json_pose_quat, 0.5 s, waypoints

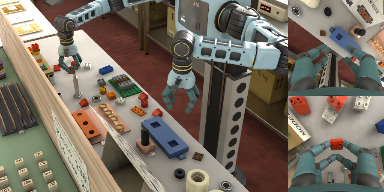R 553 -313 59, 0 0 -100, -89 46 0, 24, tips 19 -19 130, 19 22 131, -19 5 126, -19 -5 126. L 387 322 194, 0 0 -100, 64 -76 0, 44, tips 19 30 131, 19 -30 131, -19 -30 131, -19 30 131. Base. Camera 954 1110 899, -39 -72 -57, -87 49 -2
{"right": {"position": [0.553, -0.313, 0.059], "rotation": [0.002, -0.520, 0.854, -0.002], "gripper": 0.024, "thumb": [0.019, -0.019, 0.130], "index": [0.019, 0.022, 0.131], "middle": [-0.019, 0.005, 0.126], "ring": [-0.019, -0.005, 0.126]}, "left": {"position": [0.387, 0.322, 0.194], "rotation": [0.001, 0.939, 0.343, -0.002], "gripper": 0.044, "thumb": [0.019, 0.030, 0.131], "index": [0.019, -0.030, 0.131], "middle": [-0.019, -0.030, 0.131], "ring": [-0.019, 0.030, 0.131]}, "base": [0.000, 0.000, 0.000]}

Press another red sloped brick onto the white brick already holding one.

{"right": {"position": [0.554, -0.368, 0.060], "rotation": [0.001, -0.278, 0.960, -0.001], "gripper": 0.010, "thumb": [0.019, 0.010, 0.116], "index": [0.019, -0.021, 0.104], "middle": [-0.019, -0.019, 0.109], "ring": [-0.019, 0.019, 0.109]}}
